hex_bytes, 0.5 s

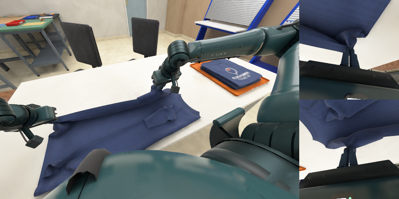R 52 319 389, -17 92 35, -91 -1 -42, 5. L -404 362 225, -22 86 46, -90 -1 -43, 4. Base. Camera 431, 0 72 69, 100 0 0

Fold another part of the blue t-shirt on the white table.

A397F694480F78F7F8FFF92F80186F7FF6C87FDFFF800800800
